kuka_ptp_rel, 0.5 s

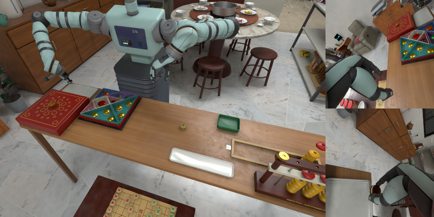R joints 83 87 -103 115 -119 112 -45, 310 -399 49, -20 20 -96, -71 -71 0, 12, tips 13 22 105, 13 56 105, 6 37 56. L joints 70 100 -42 113 140 -74 1, 457 293 302, 0 0 -100, -61 80 0, 23, tips 13 -14 104, 12 -65 105, 5 -36 62. Torso joints 198. Base. Camera 1030 500 727, -68 -23 -70, -32 95 -1

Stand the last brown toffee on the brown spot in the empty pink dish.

R: PTP_REL {A1 2.92, A2 -10.19, A3 8.57, A4 -7.03, A5 11.29, A6 6.52, A7 12.23}
R: GRIP(0.0)
L: PTP_REL {A1 0.03, A2 -0.10, A3 -0.02, A4 -0.08, A5 -0.03, A6 -0.07, A7 0.03}
L: GRIP(23.1)
